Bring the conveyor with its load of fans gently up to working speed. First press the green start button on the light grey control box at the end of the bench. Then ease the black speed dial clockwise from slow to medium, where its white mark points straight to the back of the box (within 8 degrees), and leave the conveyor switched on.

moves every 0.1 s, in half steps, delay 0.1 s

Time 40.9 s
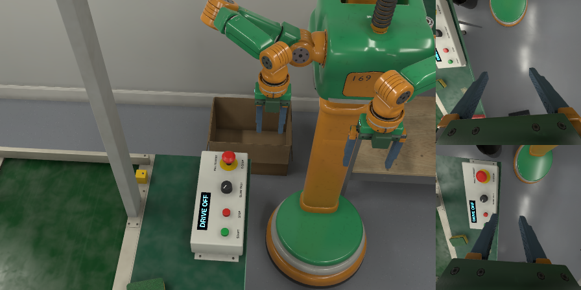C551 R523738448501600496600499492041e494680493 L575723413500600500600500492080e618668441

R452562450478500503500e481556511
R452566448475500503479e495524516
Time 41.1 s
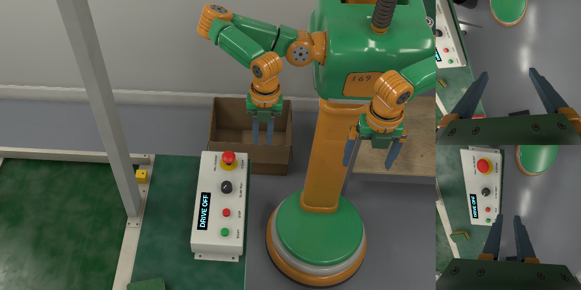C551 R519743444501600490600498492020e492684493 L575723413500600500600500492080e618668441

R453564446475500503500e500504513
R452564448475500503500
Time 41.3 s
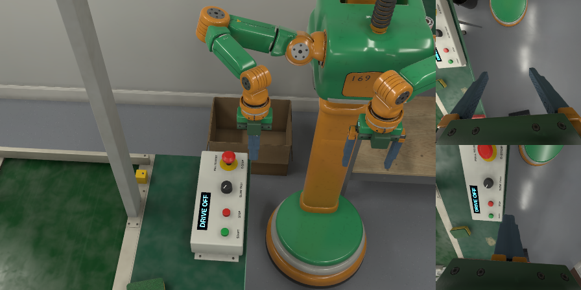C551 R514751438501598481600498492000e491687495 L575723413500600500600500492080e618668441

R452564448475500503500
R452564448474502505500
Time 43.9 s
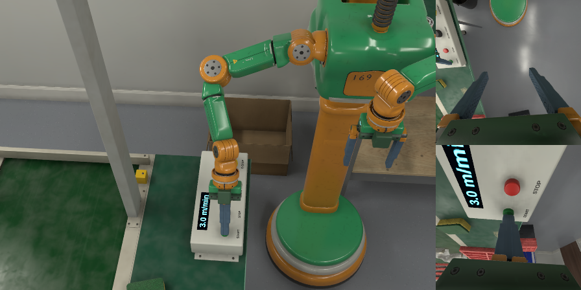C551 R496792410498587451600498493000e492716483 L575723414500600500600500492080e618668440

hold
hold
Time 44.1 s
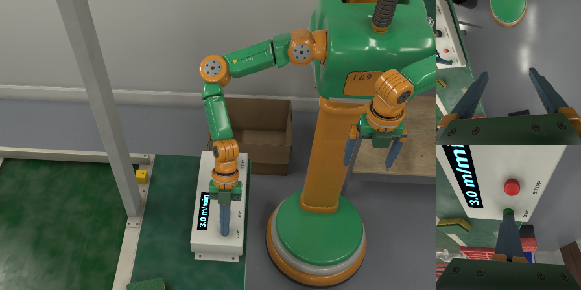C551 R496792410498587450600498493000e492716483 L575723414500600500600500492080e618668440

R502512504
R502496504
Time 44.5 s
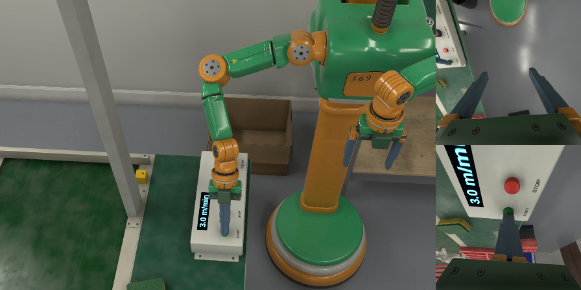C551 R496791410498588452600498493000e491715483 L575723413500600500600500492080e618668440

R504460528514502498525
R507462556523500500500
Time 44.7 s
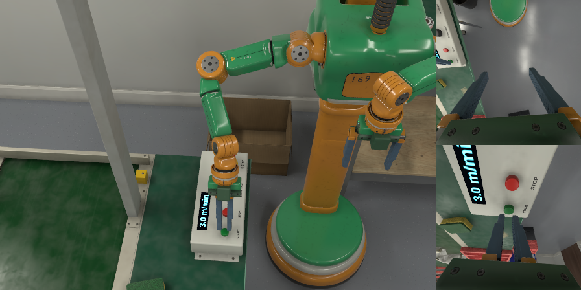C551 R496787411498589455600498492025e491713484 L574723413501600500600500492080e618668441

R509470583530498500514
R508480597532498497500
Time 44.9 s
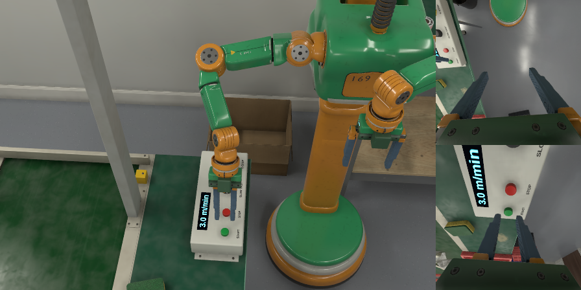C551 R497782421498594466600499492043e489705487 L575723413500600500600500492080e618668441

R508492600534500499515
R508508600534500499500
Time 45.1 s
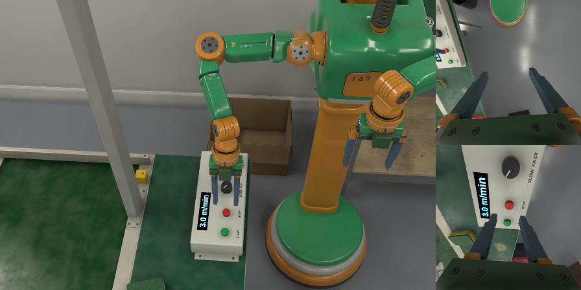C551 R497781429499597475600499492054e489702489 L575723413500600500600500492080e618668441

R506520593534500499500
R505532565530500498500
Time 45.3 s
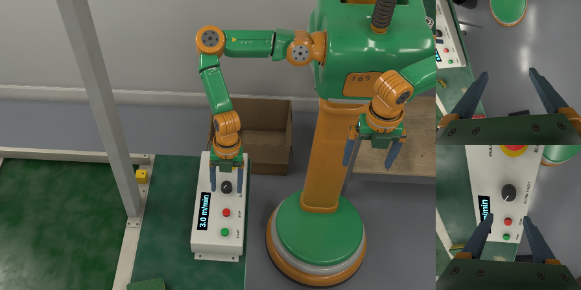C551 R498782439499599487600500492058e489698491 L575723413500600500600500492080e618668441

R504540534521500499490
R502540514511500499500
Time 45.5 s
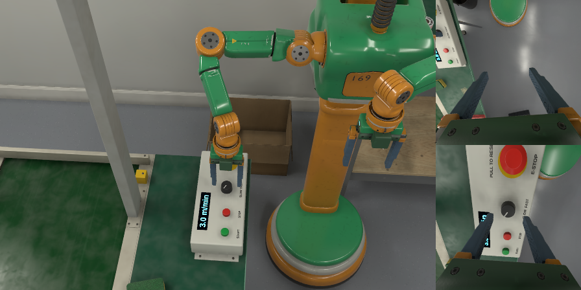C551 R498786445500600497600500492056e489699490 L575723413500600500600500492080e618668440

R502536507
R503520502
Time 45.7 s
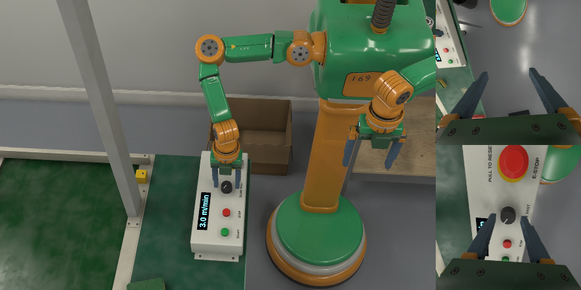C551 R498791446501600500600499492048e489703489 L575723413500600500600500492080e618668441

R503506502
hold
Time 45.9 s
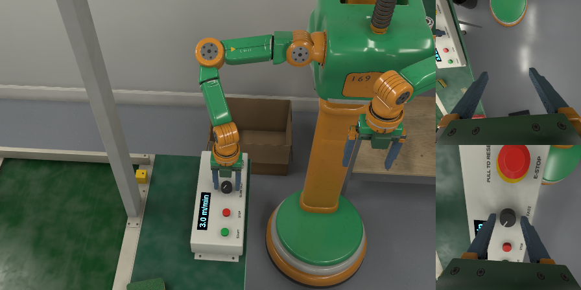C551 R498793446501600500600499492048e489705488 L575723413500600500600500492080e618668441

R502498501500500503460
R502498501500500503460
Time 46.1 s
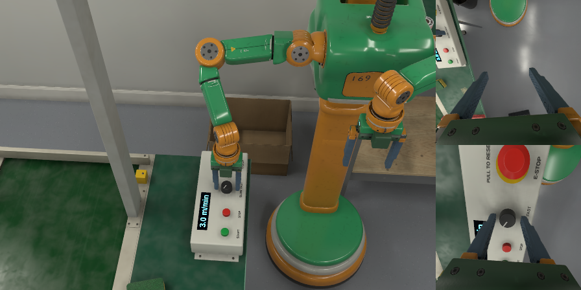C551 R498793446500600500600500492047e489705488 L575723413500600500600500492080e618668441

R502500501500500500460
R504500501498500499490
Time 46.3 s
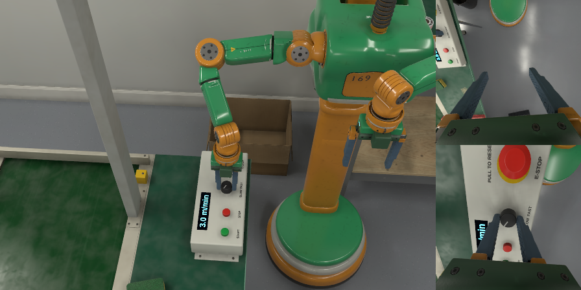C551 R498793446499600500600501492032e489705488 L575723413500600500600500492080e618668441

R504500501498500499490
R504500501501500498490
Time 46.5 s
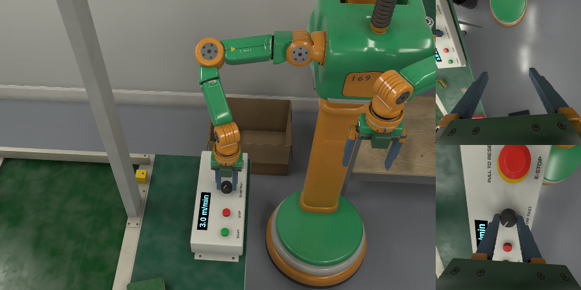C551 R498793446499600500600501492032e489705488 L575723413500600500600500492080e618668440

hold
hold
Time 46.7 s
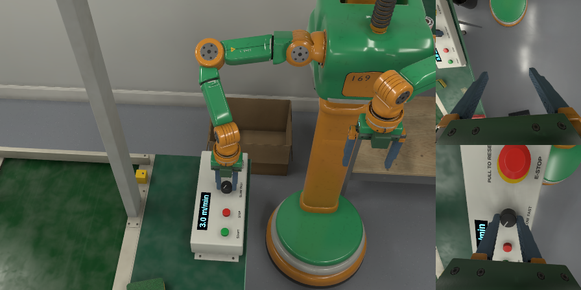C551 R498793446499600501600501492032e489705488 L575723413500600500600500492080e618668440

R504500501498500499500
hold
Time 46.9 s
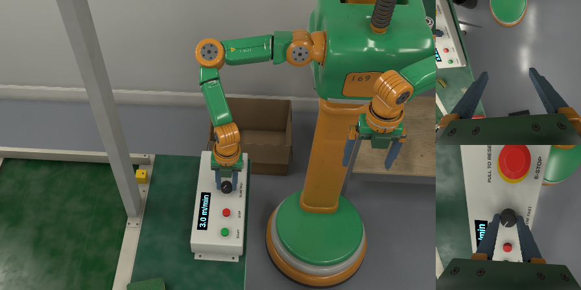C551 R498793446499600501600501492032e489706488 L575723413500600500600500492080e618668440

hold
hold
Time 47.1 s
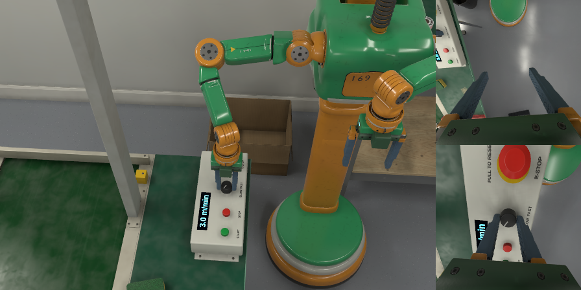C551 R498793446499600500600501492032e489705488 L575723413500600500600500492080e618668440

hold
R504500501498504499500
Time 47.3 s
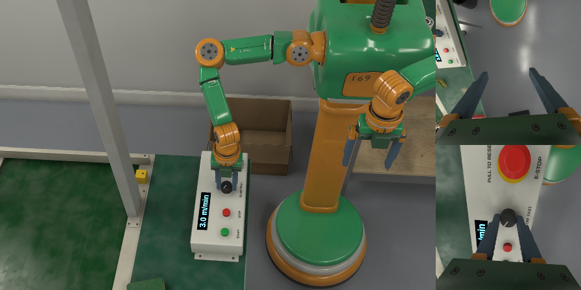C551 R498793446499600500600501492032e489705488 L575723413500600500600500492080e618668440

R504500501498510499500
R504500501500516500500
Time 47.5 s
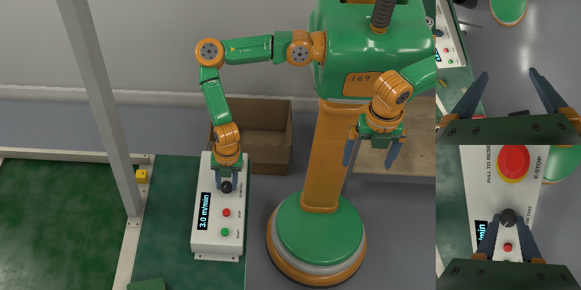C551 R498793446500600500599500490032e489705488 L575723413500600500600500492080e618668440

R504500501500520500500
R504500501498526499500
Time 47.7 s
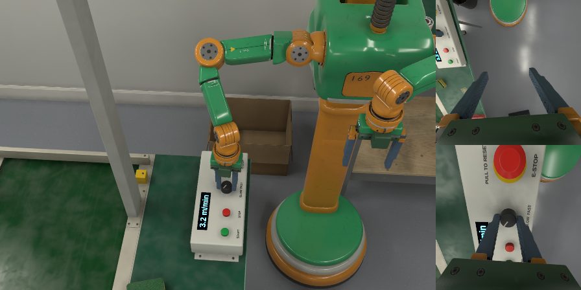C551 R498793446499600500599501483032e489705488 L575723413500600500600500492080e618668440

R504500501498530499500
R504500501498530499500
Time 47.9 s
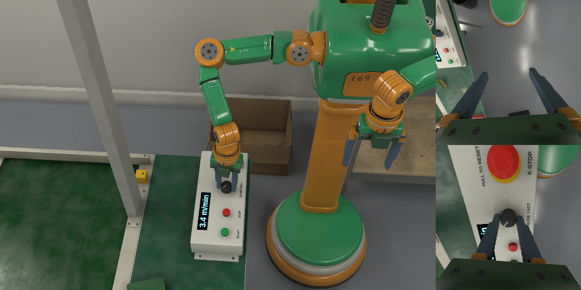C551 R498793446499600500596501473032e489705488 L575723413500600500600500492080e618668440

R504500501500530500500
R504500501498530499500
